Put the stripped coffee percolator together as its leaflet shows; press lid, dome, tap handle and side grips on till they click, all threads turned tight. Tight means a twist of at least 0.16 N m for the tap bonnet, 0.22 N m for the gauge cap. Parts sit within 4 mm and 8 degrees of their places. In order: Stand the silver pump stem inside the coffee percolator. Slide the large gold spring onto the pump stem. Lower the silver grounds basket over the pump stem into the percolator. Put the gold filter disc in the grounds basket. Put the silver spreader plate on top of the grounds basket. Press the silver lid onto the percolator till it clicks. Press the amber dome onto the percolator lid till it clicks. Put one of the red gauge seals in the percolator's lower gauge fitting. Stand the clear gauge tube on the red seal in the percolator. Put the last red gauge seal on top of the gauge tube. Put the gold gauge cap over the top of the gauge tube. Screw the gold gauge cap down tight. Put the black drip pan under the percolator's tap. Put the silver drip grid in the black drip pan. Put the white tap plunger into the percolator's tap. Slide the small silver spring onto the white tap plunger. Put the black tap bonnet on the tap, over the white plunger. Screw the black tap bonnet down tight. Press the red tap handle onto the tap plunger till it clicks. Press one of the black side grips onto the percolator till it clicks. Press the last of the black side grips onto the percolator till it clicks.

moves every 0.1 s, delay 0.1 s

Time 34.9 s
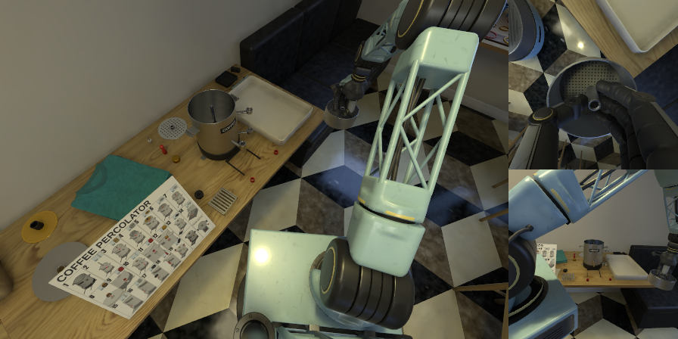C560 R605692446499600504491496599017t500480675i530513677m500520679r470512677e586550357

B448496579
B448496577
R501499499501499500500 B450496573
B455497567
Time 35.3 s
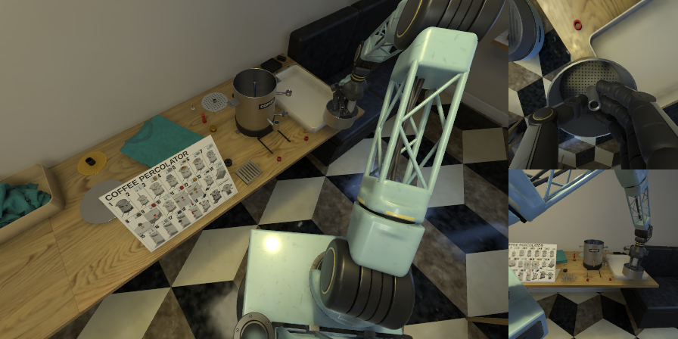C560 R605692446500600504491496599017t500480675i530513677m500520679r470512677e585550358

B461497558
R502500501 B468498547
R502500500 B475499534
B485499520
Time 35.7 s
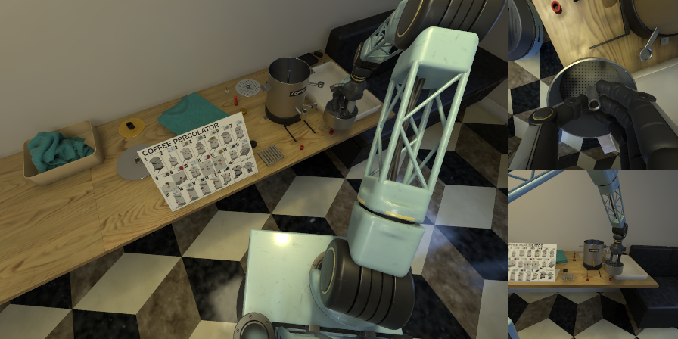C560 R605692446500600505490495599017t500480675i530513677m500520679r470512677e584550357

R503500500
R502500501
hold
R501499499500501500500
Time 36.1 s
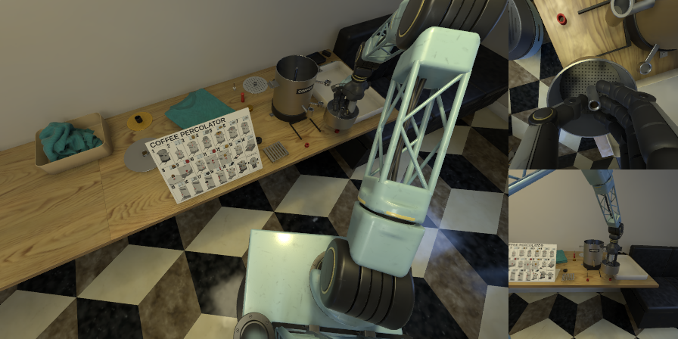C560 R605692446500600505490495599017t500480675i530513677m500520679r470512677e582550355

hold
hold
R499484502500501500500 B500500500
R497467504500502500500
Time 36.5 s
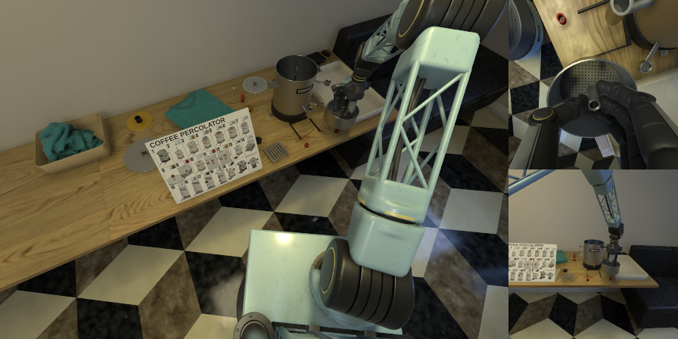C560 R605692446500600505491495599017t500480675i530513677m500520679r470512677e582550355

R494448506500504500500
R491440507500506500500
R489433511500508500500
R484434515500508500500
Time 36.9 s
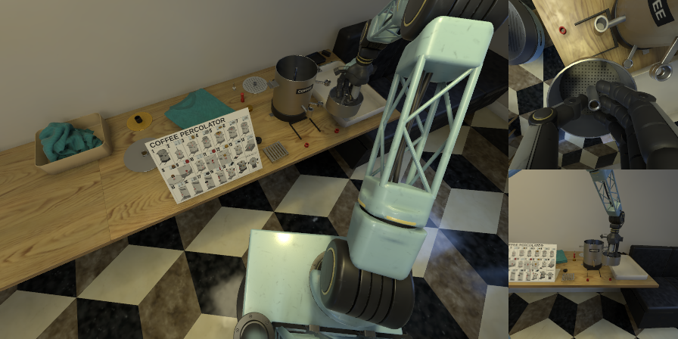C560 R604674448500600505496495600017t500480675i530513677m500520679r470512677e579542350

R477442524499510500500
R469453533499511500500
R460468542499510500500
R455481546500509500500
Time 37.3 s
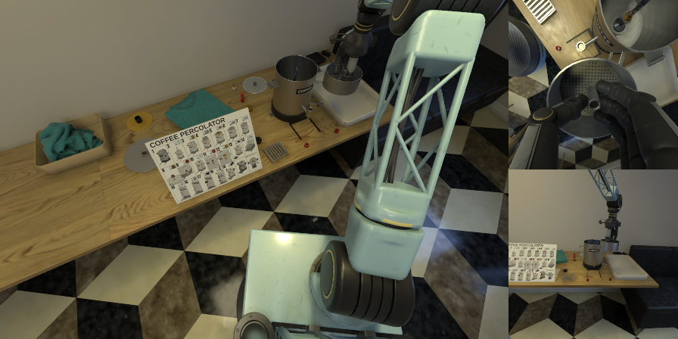C560 R593648459501600505512495599017t500480675i530513677m500520679r470512677e571539348

R453490549500508500500
R455495547500507500500
R464503536500504500500
R477509523501502500500
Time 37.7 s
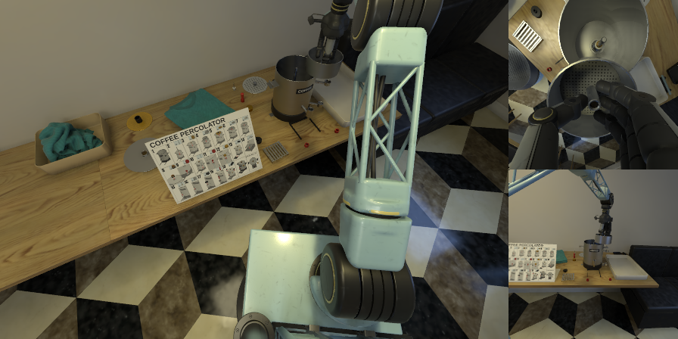C560 R574645478501600504522496597017t500480675i530513677m500520679r470512677e562552361

R490507511501501500500
hold
hold
hold
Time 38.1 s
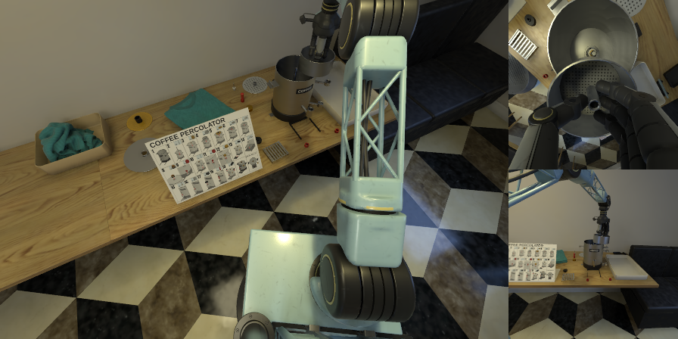C560 R570647482502600504524496597017t500480675i530513677m500520679r470512677e559559366

hold
hold
R489501503501500500500
R476501506502500500500
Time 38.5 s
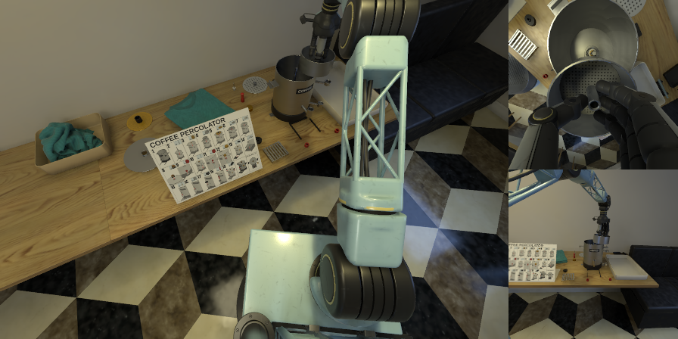C560 R570647482501600504524495597017t500480675i530513677m500520679r470512677e559559365

R463502509502500500500
R460502509503500500500t500506499m500488496
R465503508
R474502506502500500500
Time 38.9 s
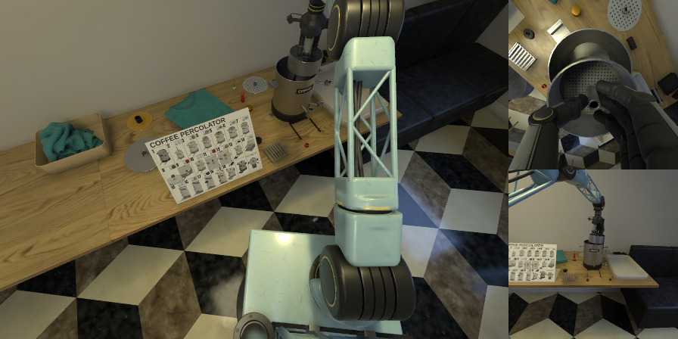C560 R558648485501600507524493597017t500479676i530513677m500520679r470512677e553560366

R486505504
R495509501
R500512500
R500514500
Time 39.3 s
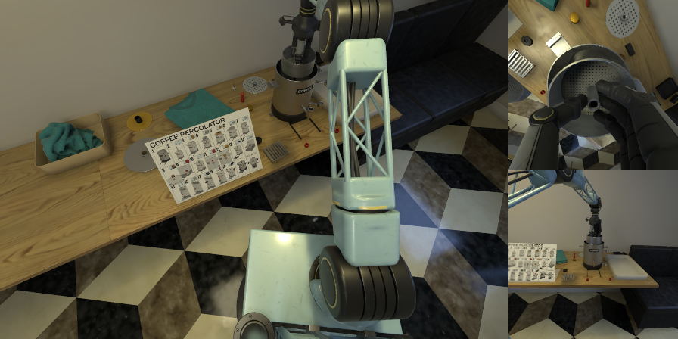C560 R550651487502600509524491597017t500479676i530513677m500519679r470512677e550562367

R500520499
R500529499
R500538499
R499543500
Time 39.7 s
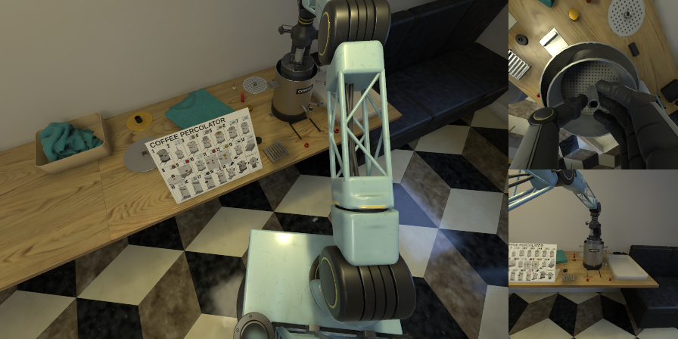C560 R550661487501600509524491597017t500479676i530513677m500519679r470512677e550564368

R499540499
R500531500t500505498m500492497
R500517499t500502499m500497499
R500506500t500499500m500501500
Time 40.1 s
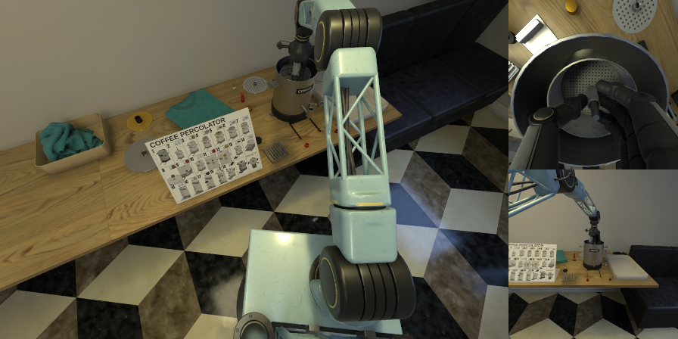C560 R550675487501600509524491597017t500479676i530513677m500519679r470512677e549570371

Ri500501500r500501500
Rt500499500i500502500m500501500r500502500
Rt500499500
Rt500496500i500504500m500503500r500504500
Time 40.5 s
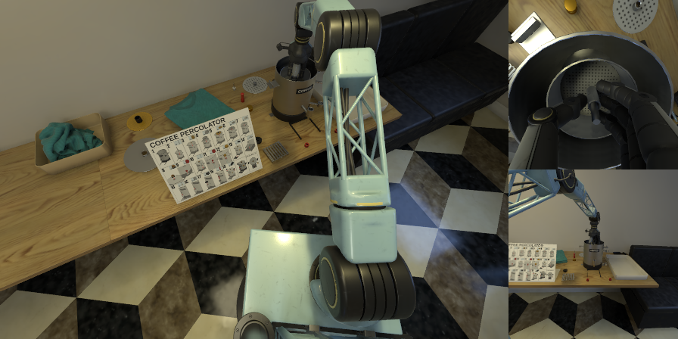C560 R550677487501600509524491597021t500477677i530514677m500521680r470513677e549570371

Rt500493499i500508500m500506499r500509500
Rt500494500i500509501m500504499r500510501
Rt500498500
Ri500504501
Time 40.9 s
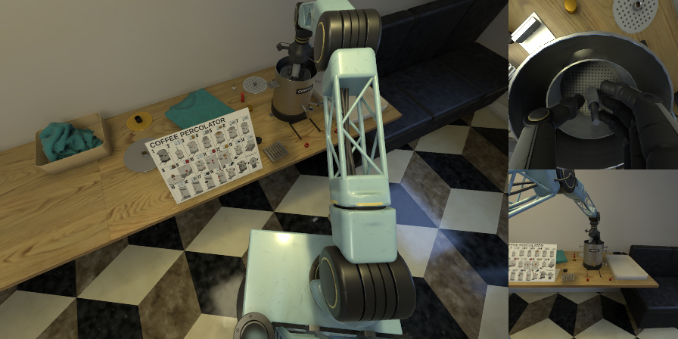C560 R550676487501600509524491597030t500472676i530522677m500526679r470522677e549570372

Rm500499500
Ri500502500r500501500
Ri500501500r500501500
hold
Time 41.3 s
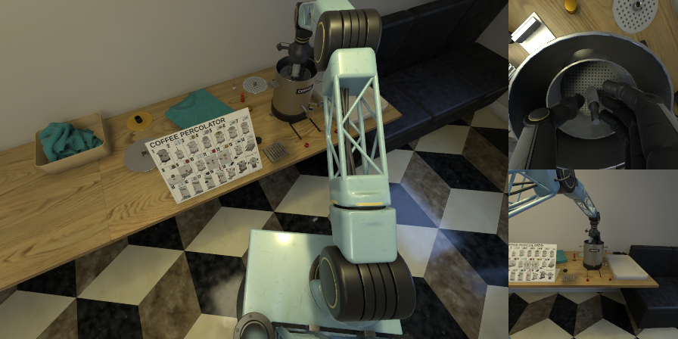C560 R550676487501600509524491597029t500473676i530524678m500525679r470524678e549570372

hold
R500485500
R500468500t500499499i500501500m500501499r500502500
R498448499t500496499i500505500m500505499r500505500
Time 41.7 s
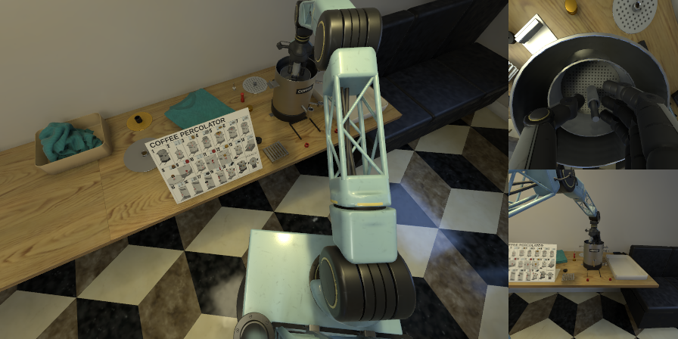C560 R550673487501600509524491597029t500473676i530525678m500525679r470525678e549570371

R492444496500499500500t500493499i500508500m500508499r500508500
R471458491499497500500m500507500
R448479483499494500500t500496500
R434495479499492499500
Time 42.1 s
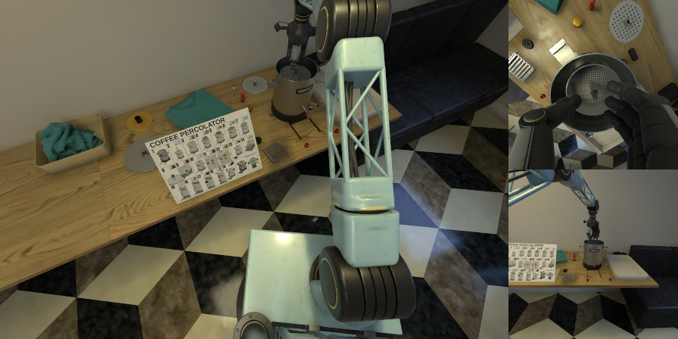C560 R542654485501600509521491597042t500467675i530532678m500532678r470532678e547561367

R432501479499491499500
R437512479498490500500
R441525481498489500500
R447538483498489500500
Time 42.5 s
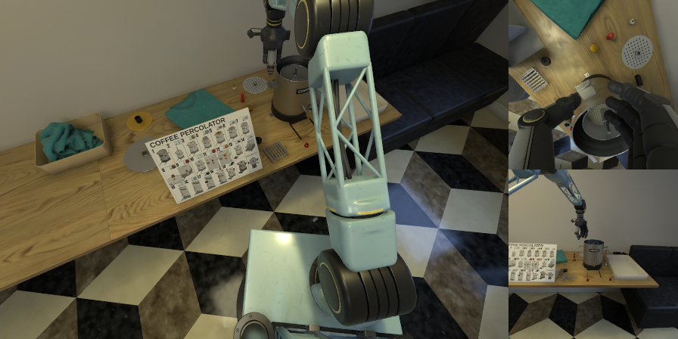C560 R516657476501600508508492599043t500466675i530533678m500532678r470533678e536555362

R452546484499489500500
R457552486499490501500
R458555486499491501500
R459554487499492500500
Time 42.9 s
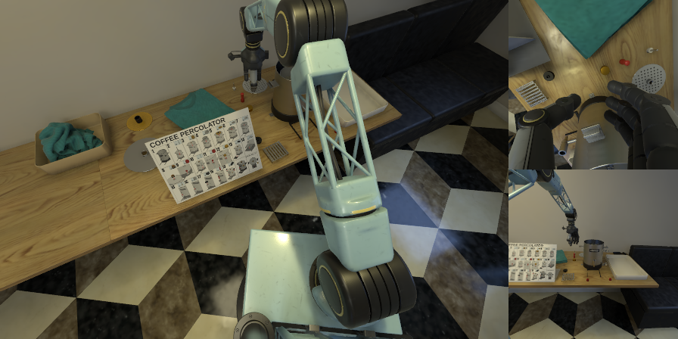C560 R497676470500600506493494600043t500466675i530533678m500533678r470533678e527560363

R461552486500493500500
R468543489500494500500
R477532492
R487516496
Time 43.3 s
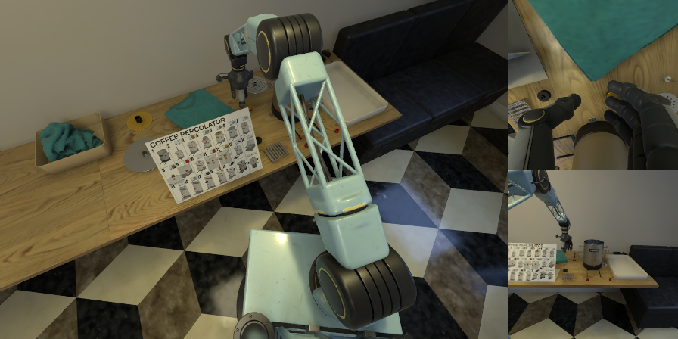C560 R482695465500600505484496599043t500466675i530533678m500533678r470533678e518570366

R495506498500499501500
hold
hold
hold
